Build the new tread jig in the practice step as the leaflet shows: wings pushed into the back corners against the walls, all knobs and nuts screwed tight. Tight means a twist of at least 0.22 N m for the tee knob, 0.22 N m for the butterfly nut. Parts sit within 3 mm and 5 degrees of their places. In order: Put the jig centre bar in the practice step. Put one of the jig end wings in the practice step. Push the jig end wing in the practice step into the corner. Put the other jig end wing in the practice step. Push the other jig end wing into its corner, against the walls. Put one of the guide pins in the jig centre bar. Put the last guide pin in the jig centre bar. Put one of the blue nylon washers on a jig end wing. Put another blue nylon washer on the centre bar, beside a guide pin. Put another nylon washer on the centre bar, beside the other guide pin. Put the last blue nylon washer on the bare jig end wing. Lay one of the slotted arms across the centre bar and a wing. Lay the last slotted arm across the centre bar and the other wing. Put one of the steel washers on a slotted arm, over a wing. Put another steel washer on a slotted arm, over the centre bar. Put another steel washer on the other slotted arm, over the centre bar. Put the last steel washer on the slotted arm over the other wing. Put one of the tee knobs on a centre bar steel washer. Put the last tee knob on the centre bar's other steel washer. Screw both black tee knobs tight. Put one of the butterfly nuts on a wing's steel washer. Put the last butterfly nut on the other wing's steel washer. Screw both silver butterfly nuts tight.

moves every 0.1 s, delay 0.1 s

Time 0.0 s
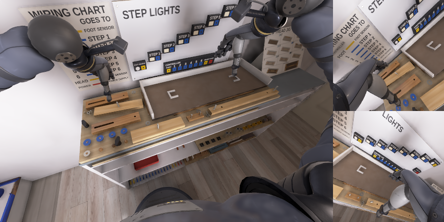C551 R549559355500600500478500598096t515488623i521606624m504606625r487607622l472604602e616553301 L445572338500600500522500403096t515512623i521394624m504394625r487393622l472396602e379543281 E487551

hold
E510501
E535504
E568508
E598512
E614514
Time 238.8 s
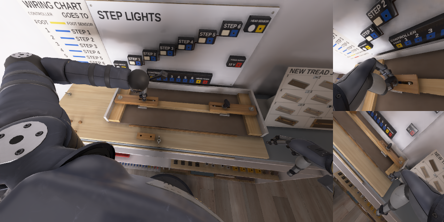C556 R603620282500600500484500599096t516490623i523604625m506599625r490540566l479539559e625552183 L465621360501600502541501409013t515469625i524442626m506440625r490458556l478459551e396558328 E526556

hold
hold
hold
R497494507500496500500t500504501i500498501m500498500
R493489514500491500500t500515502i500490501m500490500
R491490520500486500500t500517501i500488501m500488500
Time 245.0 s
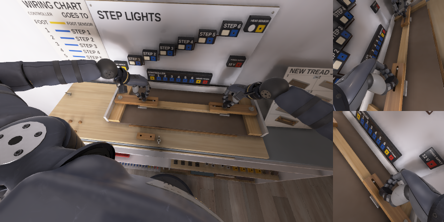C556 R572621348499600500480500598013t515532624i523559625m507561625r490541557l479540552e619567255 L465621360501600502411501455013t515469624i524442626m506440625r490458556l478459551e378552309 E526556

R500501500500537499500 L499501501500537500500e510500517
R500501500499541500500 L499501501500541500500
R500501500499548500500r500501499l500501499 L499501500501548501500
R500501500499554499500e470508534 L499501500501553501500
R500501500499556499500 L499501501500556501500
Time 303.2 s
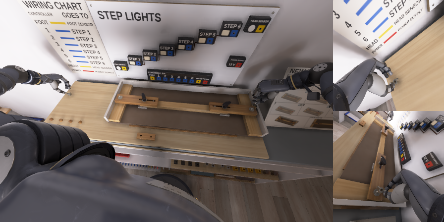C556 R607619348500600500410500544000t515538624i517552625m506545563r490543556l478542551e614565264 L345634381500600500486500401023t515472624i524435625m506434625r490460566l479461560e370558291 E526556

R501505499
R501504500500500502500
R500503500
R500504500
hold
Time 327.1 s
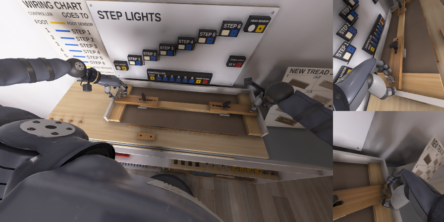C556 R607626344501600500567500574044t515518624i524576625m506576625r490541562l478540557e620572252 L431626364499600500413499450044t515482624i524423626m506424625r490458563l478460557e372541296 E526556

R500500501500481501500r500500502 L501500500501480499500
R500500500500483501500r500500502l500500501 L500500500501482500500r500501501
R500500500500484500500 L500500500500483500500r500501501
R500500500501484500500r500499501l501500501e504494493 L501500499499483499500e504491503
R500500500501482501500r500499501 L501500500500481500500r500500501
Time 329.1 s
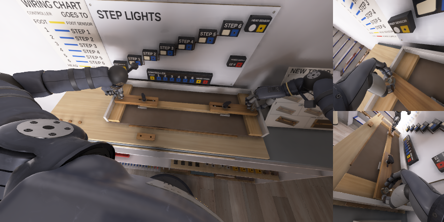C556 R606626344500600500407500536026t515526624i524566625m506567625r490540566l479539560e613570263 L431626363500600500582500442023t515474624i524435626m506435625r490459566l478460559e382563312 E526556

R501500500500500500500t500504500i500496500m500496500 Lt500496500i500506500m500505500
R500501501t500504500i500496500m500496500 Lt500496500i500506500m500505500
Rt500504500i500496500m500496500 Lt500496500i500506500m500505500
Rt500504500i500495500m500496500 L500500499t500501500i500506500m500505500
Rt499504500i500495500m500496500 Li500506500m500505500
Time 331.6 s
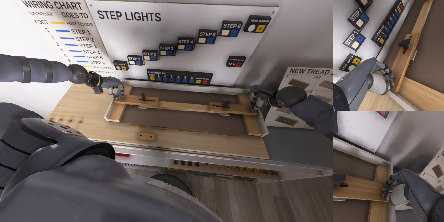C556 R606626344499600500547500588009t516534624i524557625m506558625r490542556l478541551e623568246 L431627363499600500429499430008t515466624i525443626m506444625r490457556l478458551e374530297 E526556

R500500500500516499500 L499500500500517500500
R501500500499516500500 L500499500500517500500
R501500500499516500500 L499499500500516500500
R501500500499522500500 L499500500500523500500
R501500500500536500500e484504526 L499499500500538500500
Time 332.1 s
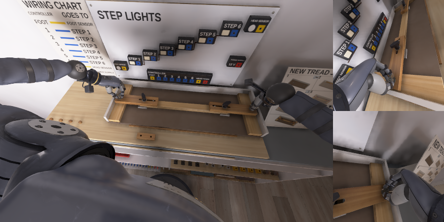C556 R606626344500600500572500570009t515533624i524556625m506558625r490543556l478542551e621570251 L431627363500600500411500455007t515466624i525443626m506444625r490457556l478458551e373538297 E526556

R501500500500548500500 L500499501500550500500
R501500500499553500500 L500500501500555500500
R500500500499554500500e466505540 L499499501500556500500
R501500500499555500500 L499499500500556501500
R500499500499546500500t501509498i499497499m500497499 L499499501499547501500t499493498i498506498m500504499
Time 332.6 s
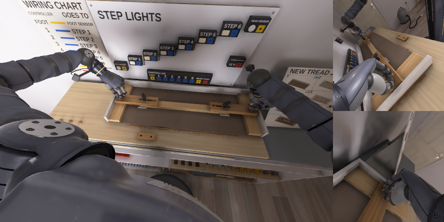C556 R607626345500600501599501487008t514533624i524555625m506557625r490543556l478542551e608573268 L432627363501600501411500545008t515466624i525443626m506444625r490457556l478458551e378556308 E526556

Rt501502500i500501500m500499500 L499497501499524501500t500499500i500501500m500501500
R500499499499500500500t501499500i500502500m500501500 L500496500500501501500t500501500i500499500m500499500
R500498499499483500500t502498500i500503500m500502500 L500497499500483501500t500503500i500498499m500498499
R500499499500470500500t502497499i500504500m500504499 L499498500500470500500t500504500i500497499m500497499
R500500499500459500500t501495499i500509500m500507500r500499501l500499501e529496473 L500499500500459500500t500506500i500492500m500492500r500501501l500501501
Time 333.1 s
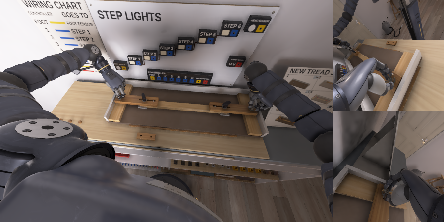C556 R607626345500600500597500474013t514530625i524557625m506559625r490543556l478542551e601574274 L432626363500600500418500557012t514468624i525441626m506441625r490457556l478458551e382562313 E526556

R499501499500453500500t500487499i500517500m500514500r500497503 L500499500500451500500t501514500i501482499m500483499l500500503
R499501499500450501500t500486500i500516500m500514501r500498506l500499504 L500499499500448500500i499483499m500483500r500502506l501502505
R500501499500452501500t500491500r500499504l500499504e528491464 L500500499500450500500i499490499m500490500r500501504l500501503
R500500499500457501500t500497500r500500503l501499506 L500500499500455499500t500503500r500502507l501502505
R499500500500461500500r500500502 L500500500500459499500l501501504
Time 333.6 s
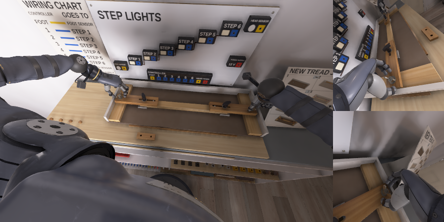C556 R607626345500600500583500556044t515516624i524575625m506575625r490540561l478540555e617571258 L431626364499600500404499474044t515482624i524423625m506423625r490459561l478460555e373544300 E526556

R499500500500469500500r500500502l501499504 L500500500501467500500r500501505l501501503e499478490
R500500500500478501500r500500502l500500502 L501500500501478500500r500500502l500500502
R500500501501484501500r500500502 L501500500500484499500l500500501
R500500501501486501500r500500502 L499500500500485500500
R500500500500487500500r500500502 L500500500500486500500e509479508
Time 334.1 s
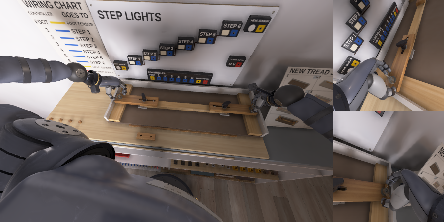C556 R607626345500600500549500587044t515517624i524576625m506576625r490540564l478539559e623569248 L431626364500600500427500432044t515482624i524423625m506424625r490460566l478461560e373533296 E526556

R500500500500487500500 L501500499500486500500e507485506
R500500500500487500500 L501500499500486500500
R501500499500484500500e504493494 L501500499500483500500
R500500499500479501500 L499500500500478500500
R500500500500475501500e503491497 L499500501500474500500
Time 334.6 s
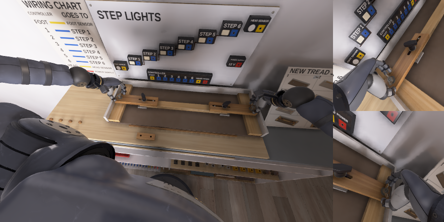C556 R607626344501600500522500597044t515517624i524576625m506576625r490540566l478539559e624567244 L431626363500600500450499414044t515482624i524423625m506424625r490460566l478461560e374530297 E526556

R500500500500473500500 L500500501500472500500
R501499500500471500500 L501500501501469500500
R501501500500467500500 L501500501501465500500
R500500500500464500500t500503501i500497501m500496500 L500500500500463500500t500497500i500502500m500503500
R499500500500462500500t500505501i500496501m500495500 L500501500499461500500t500496500i500504500m500505500
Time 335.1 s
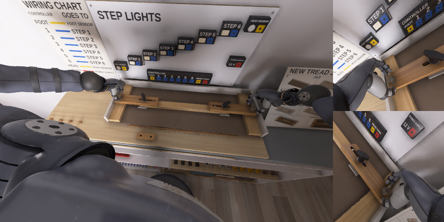C556 R607626344500600500468501595044t515517624i524576625m506576625r490540566l478539559e625565244 L431626364500600501505501400044t515482624i524423625m506424625r490460566l478461560e372540297 E526556

R499500501500460500500t500505500i500495500m500495500e486517522 L500501500499459500500t500496500
R500501501500457500500t500506500i500493500m500495500 L500501500499455500500t500496500i500504500m500505500
R500501500500453501500t500505500i500493500m500495500 L500502500499451501500i500504500m500505500
R499499500500461501500t500505500i500494500m500495500 L501502499499461501500t500497500
R499500500500480500500t500505500i500493500m500494500 L501501499499481501500t500497500i500503500m500505500
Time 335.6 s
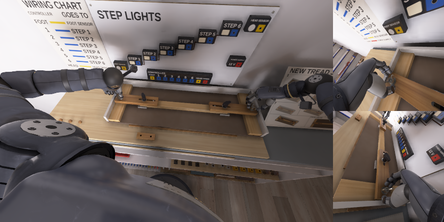C556 R606626344499600500411499545028t515524625i524567626m506568626r490540566l478539559e616571258 L431626364501600501576500435032t515477624i524429625m506431625r490460566l478461560e379559309 E526556

R500499499t500505500i500493500m500494500 Lt500497500i500503500m500505500
Rt500505500i500494500m500494500 Lt500497500i500503500
Rt500505500i500493500m500494500 Lt500497500i500503500m500505500
Rt500505500i500493500m500494500 Lt500497500i500503500m501505500
Rt500505499i500493499m500499499 Lt500496500i500503500
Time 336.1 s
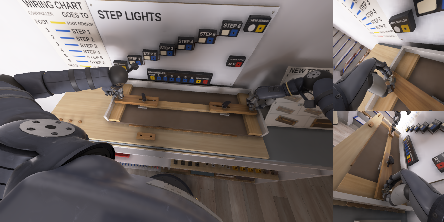C556 R606626345500600500407500536013t515532625i524558626m506560626r490540566l478539559e613570264 L431626364500600500581501442022t515473624i524434625m506438625r490460566l478461560e382564312 E526556

R502502502t500503500i499499499 L500502501i500503500m500505500
Rt500507498i499495498m500496498 Lt500496500i500503500m500505500
Rt501511496i498492497m500492497r500500497l501500498 Lt500496500i500503500m500505500
Rt501515495i498489497m499490497 L501500501i500503500m500503500
Rt501514495i497490496r500500497l501500497 Lt500501500i500503500m500500499
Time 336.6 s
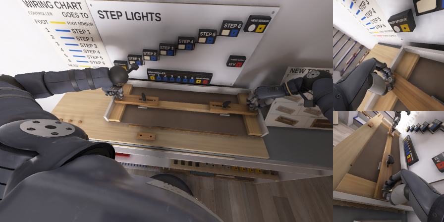C556 R606626345500600500407500536009t515534624i525556626m507559625r490540564l479539558e612570265 L431627364500600500581500442013t515469624i524438625m507444626r490460566l478461560e382564312 E526556

R502501501500504499500m499492497r500500497 L501500501500503499500i500504500
R503501501500522499500r500500497l500500498 L501501501500521500500
R503501501500540500500i498491497r500500497l500500498e526501459 L501500501500541500500i500504501
R503501500501546500500 L501499499500547500500i500504500
R503501500501543500500r500501497l500501498 L501499499500543500500i500503500
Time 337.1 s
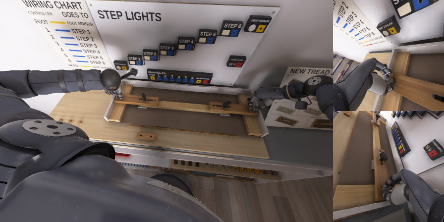C556 R607626345500600499427501568008t516534624i524556626m506558625r490540560l479539555e618571256 L431627364500600500553500415013t515471624i524442626m507444625r490460566l478461560e378557308 E526556

R502501501501540500500 L501500500500541500500t500494498i499503498m500502499
R502501501501538500500l500501498 L501500500500539499500t500488497i498506497m499504498r500499498l501500498
R502501500501537500500r499501498l500501498 L501500499500538499500t501484496i498508497m499506498r500500497
R502501500500535500500 L500500500500535499500t501486496l501499497
R502501501500527500500 L500499500500527500500m500505498r500500497
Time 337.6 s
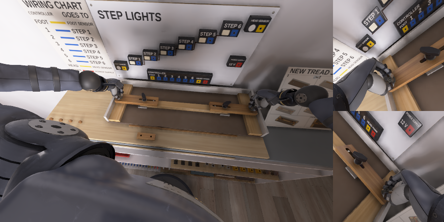C556 R606626345500600500489500599008t515533624i524555626m506557625r490541557l478541552e625567244 L432627364500600500482500402008t515467624i524442626m506446624r490460564l479461558e373539297 E526556

R502501501500520500500t501513496i498493497m500495498r500502499l500501499 L501499501500520500500t501493498i498507498m500502499r500500497l501500497
R502501500500516500500t501512497i498494498m500496498 L501499501500516500500l500500498
R502501500500515500500t501513496m500495498 L501499500500515499500r500500497l500500498
R502501500500515500500t501515495i498493497 L500500500500515500500t500492498l500500498e504491504
R502501500500515500500t502516495i498492497 L500500500500515500500
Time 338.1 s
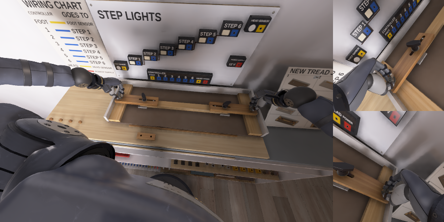C556 R607626345500600500524500597008t515533624i524555626m507557625r490543556l478542551e625568244 L432627364500600500449500414008t516467624i523442626m506446624r490460560l479460554e374532296 E526556

R502501500500515500500 L500500500500515500500t499492498r500499498l500499498e506490507
R502501500500515500500m499494497 L500500500500515500500t499491497m500503498r500499498
R502501500500515499500 L500499500501515500500t499489497i499508497l500499498
R501501500499514499500 L500499500501516500500t500488496i499509496m500504498r500499499l500499499
R501501500499514500500 L501500500500516500500r500499499l500499499
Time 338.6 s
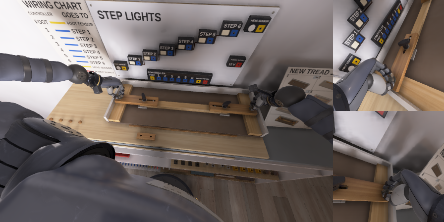C556 R606626345500600501549499587008t515533624i524554626m506557625r490543556l478542551e623570247 L431627364500600500428500431008t515467624i524442626m506446624r490459557l478459552e375530298 E526556

R502501500500515500500 L501499500500516500500i498509497
R502501500500515500500 L501499500500516500500t499490498i498508498m500503499r500499499
R502501500499515500500 L501499500500515501500t499492498i498507498m500502499
R501501500499522500500 L501499500500523501500t499493498r499499499
R501501500499537500500e483504527 L501500500500539500500
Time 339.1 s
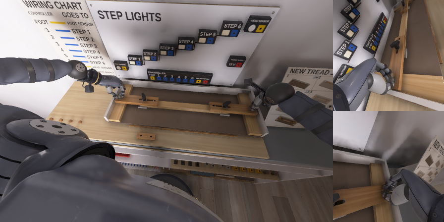C556 R607626345500600500572500570008t515532624i524554626m506557625r490543556l478542551e620571251 L432627364500600500410500455008t515467624i524441626m506446624r490458556l478458551e373538297 E526556

R501501500499549500500 L501500500500551500500
R501501500499554500500 L500499500500556500500
R501501500500555500500e465505540 L500499500500556501500t500491497
R501501500500555500500 L500499500500556501500t500490497i499508497m500504498
R500500500499544500500t502509498i499497499m500497499 L499498501500545501500t500494498i499505498m500502499
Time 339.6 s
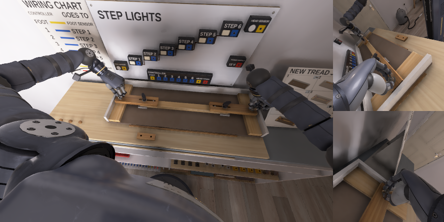C556 R607626345500600501599500485008t513532624i524553625m506557625r490543556l478542551e607575269 L432627364501600501412500547008t515467624i524441626m506446624r489457556l478458551e379557308 E526556

R500500500t501501500i500501500m500499500 L499497501t500499500i500501500m500501500
R500499500499498500500t501498500i500502500m500501500 L499497500500498502500t500502500i499499500m500499500
R500499499500481500500t502497500i500503500m500502500 L499497499500481501500t500504501i499498500m500498500
R500500499500468501500t502497499i500504500m500504499 L499499499500468501500t500505500i499497499m500496499
R500500499500458501500t501494499i500511500m500507499r500499502l500499501e531495472 L499500500500457501500t500507500i500492499m500490500r500501502l500501501
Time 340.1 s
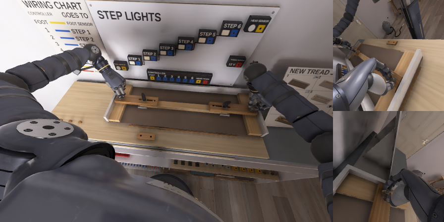C556 R607626345501600500597499475013t513529625i524555625m506559625r490543556l478542551e601575274 L432626364501600500418500557013t515469624i524438626m506443625r489457556l478458551e382563313 E526556

R499500499500453501500t501487500i500519500m500514500r500498504l501498503 L500500500500450500500t500515500i500485499m500479500r500501504l501502503
R499500499500451500500i500518500m500514500r500497505l501498506 L500500499500448500500t500511500m500483501l501502506
R500501499500452500500t501493500r500499506l500499503e527492465 L500500498500450500500i500492500r500501506l501502504
R500501499500457501500m500505500 L500500499501455500500m500498500l500500502
R500500500500462501500r500501504l500500502 L499501500501459500500r500500503l500500502
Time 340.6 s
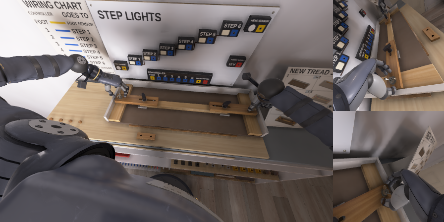C556 R607626345501600500582500557043t515517624i524576625m506575625r490541562l478540556e616572257 L432626364500600499404499472044t515482624i523424625m506424625r490459562l478461556e374544301 E526556

R499500501500470500500r500500502 L499501500500469500500r500500502
R499500501500481500500r500500502 L500500500501480499500r500500502
R500500500501487501500r500499501l500500502 L501500500501487500500l501500502
R500500500501489501500r500499501 L500500500500489500500r500500502
R500500500500489501500 L500500500500489500500r500501501e506485505
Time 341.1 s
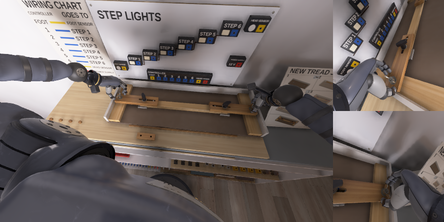C556 R607626345500600500551500586044t515517624i524576625m506576625r490541565l478540558e622570248 L431626364500600500425500434044t515483624i524423625m506424625r490459565l478461558e374532297 E526556

R501500500500489500500l501499501 L500500500500488500500
R501499500500490500500 L501500499500489500500e509484507
R500500500500490500500 L501500499500489500500
R500500500500489500500e503495496 L500499499500488499500
R500499499500484500500 L499500499500483499500
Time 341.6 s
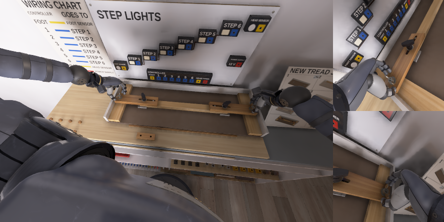C556 R606626345500600500533500595044t515517624i524576625m506576625r490540566l479539559e623569245 L431626364500600500441500420044t515483624i524423625m506424625r490460566l479461559e377525300 E526556

R499499499500477500500e504490495 L500501500500477500500
R500500500500474501500 L501500501500472501500
R501500501500472501500 L501500501500470501500
R501501500500469500500 L501500501500467500500
R501501500500466500500 L500500501500465500500
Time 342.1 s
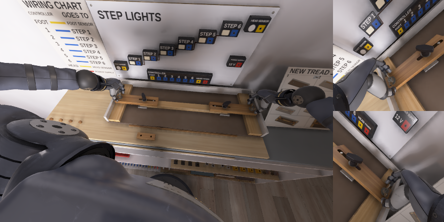C556 R607626345500600500488500599044t515517624i524576625m506576625r490540566l479539559e625566244 L432627364500600500484500401044t515483624i524423625m506424625r490460566l479461559e373536296 E526556

R500501500500464500500t500505500i500495500m500495500 L499500500500463500500t500495500i500505500m500504500
R499500500500461500500 L500501500500460500500
R499500500501458500500i500495500 L500501500500457501500i500505500m500504500
R500501500500455500500t500503500i500495500m500495500 L500502500499454501500t500496500i500505500m500504500
R500501500500454500500t500503500i500495500 L500501500499453500500i500505500m500504500
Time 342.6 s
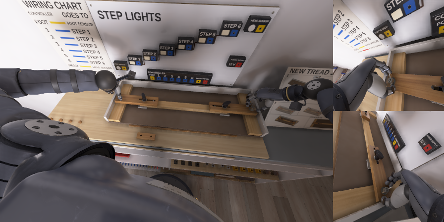C556 R607627345500600500426500567035t515522624i524571625m506572625r490540566l479539559e620570251 L431626364500600501555501416035t515478624i524429625m506428625r490460566l479461559e376552305 E526556

R499499501500469500500i500495500m500495500 L501501499499468500500t500497500i500505500m500504500
R499499500500487500500t500503500i500495500m500495500 Lt500497500i500505500m500504500
Ri500495500m500495500 L500501498499498501500t500496500i500505500m500504500
Rt500503500i500495500m500495500 Li500505500m500504500
Rt500503500i500495500m500495500 L500500499t500496500i500505500m500504500
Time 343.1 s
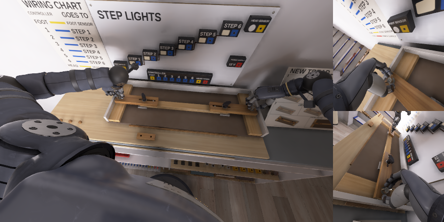C556 R607626345500600500407499536023t515526624i524563625m506564625r490540566l479539559e612570264 L432627364500600500582500442023t515473624i524436625m506434625r490460566l479461559e382565312 E526556

Rt500503500i500495500m500495500 Lt500496500i500505500m500504500
R500501501t500504500i500497500m500501500 Lt500496500i500505500m500504500
Ri500501500m500501500 Lt500496500i500505500m500504500
Rt500504501i500501500 L499499499t500501500i500506500m500504500
Rt500504501 Li500501499m500504500
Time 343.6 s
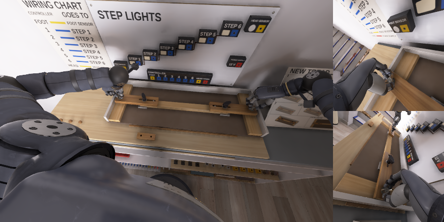C556 R607626345500600500407500536016t515530624i524560626m507562626r490540566l479539559e612570264 L432627364500600500581500442013t515469624i524443626m506440625r490460566l479461559e382565312 E526556

Rt500504500 L500500500m500505500
Rt500506500 Lm500505500
Rt500502499i500498499m500499499 Lm500505500
R501500500500510500500t500506498i499496499m500497499r500500499l500500499e509498489 L501500500500510500500t500495499i499502500m500501499
R501500500500530500500t501510497i499494498m499495498r500500497l500500497 L501500500500530499500t500492498i499503499m500502498r500500497l500500498
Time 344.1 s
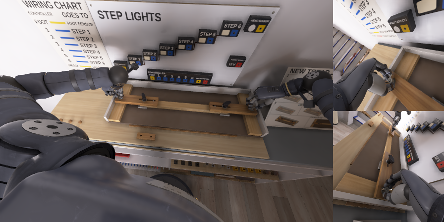C556 R607627345500600500407500537013t515534625i524560626m507563625r490540566l479539559e612570264 L431627364500600500581500441012t515471624i524443625m507445626r490460566l479461559e382565312 E526556

R501500499500544500500t501512496i499494498m499494498l501500497 L501500499500545499500t500491498i499504499
R501499499501545500500t501513496i499493498m499493497r500500497 L501499498501546500500t500490498m500502499l501500497
R501500500501542500500t502514496m500492497r500500497l501501497e517488471 L501499499501543500500t500490497i499506498m499503498r500500497
R500500501500539500500t502514496i498492498 L500499500500541500500t499490497i499507497m499505497l501499498
R500499500500537500500t502514495r500500497e507493486 L500499500500538499500t500489497i499508497m499506497r500500497l501499498
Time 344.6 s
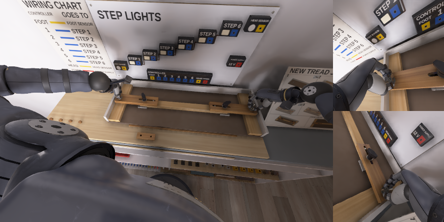C556 R607627345501600499457501590011t515535624i524559626m506562625r490540562l479540555e623568247 L431627364499600500517500402009t516468624i523443625m506445625r490460562l479461556e374546301 E526556

R500500500501536501500r500500497l500500498 L500499500500536499500t499489497i499509497r500500497l500500498
R500500500501530501500t502515495l500500498 L500499500500531500500t499488496l500500498
R500499501500521500500 L500499500500521500500i498509497r500499497l500500498
R500499501500514500500r500501498l500501498 L499499501500514499500l500499498
R500499501500512500500 L499499500500512499500t500491497i498508497m500504499
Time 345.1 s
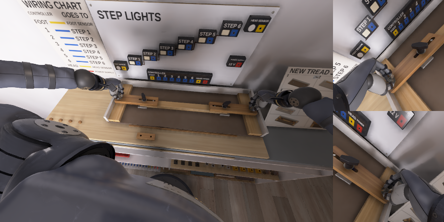C556 R607627345500600500508500600011t514534625i524558626m507561625r490540558l479540552e625566243 L432627364500600500464500407008t515467624i524444625m506445624r490460558l479460553e373534296 E526556

R501499500500512500500 L499499500500512500500t500492498i498507498m500503500r500499499l500499499
R500499500500512500500t503516495i499495498r499501499l500501499 L499499500500512500500t500491497i498508497m500503499r500499499l500499499
R500499501500512500500 L499499500500512500500t500489497i498509497m500504498e505490505
R500499501500511500500 L499499500500512500500r500499499
R500499501500511499500r500502499 L499499499500512500500t500488497r500499499e510485510
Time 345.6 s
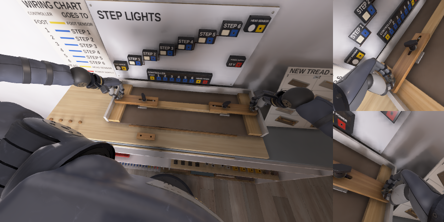C556 R607627345500600500529500596011t514534625i524558625m507561625r490541556l478542551e624567244 L431627364500600500444500417008t516467624i524443626m506445625r490458557l478458551e375529298 E526556

R500499501500512499500 L499499500500511500500i498510496
R500499501500512500500 L499500501500511500500t499489497m500505498r499499499
R500499501500512500500 L499500501500512500500e492514494
R500499501500513500500 L499499500500513500500
R500499501500513500500e497499508 L499500500500513500500
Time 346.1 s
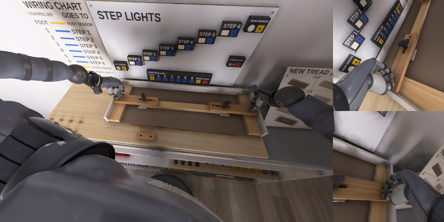C556 R606627345500600500549500587011t514534625i524558625m507561625r490543556l478542550e623569247 L431627364500600500428500431008t516467624i524443626m506445625r490457556l478458551e376528300 E526556

R500499501500512500500 L500500500500513500500
R500499501500512500500 L500499500499514500500
R500499501500513500500 L500499501499514500500
R500499501499513500500t505516495 L499499500500513500500
R501499502499520500500 L499499500500521500500m500503498
